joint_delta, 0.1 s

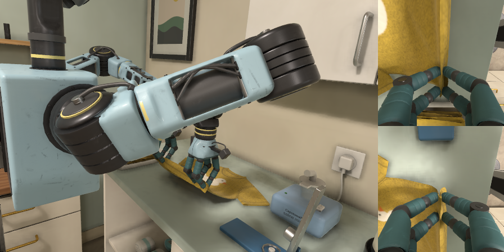R joints 122 34 -124 117 -72 66 72, 404 -110 961, 0 0 -100, -100 0 0, 1, tips 19 -10 129, 19 7 129, -19 7 129, -19 -9 130. L joints 115 34 -116 115 104 -71 74, 404 97 961, 0 -1 -100, -100 0 0, 0, tips 19 9 129, 19 -7 129, -19 -8 129, -19 8 129. Torso joints 694. Base. Camera -47 -575 1288, 62 74 -25, 78 -63 8

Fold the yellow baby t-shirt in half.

R526511523500533535489499t500522487i500468477m500467477r500533477 L530505519503536473493500t500478487i500531478m500532477r500468478 B500500500
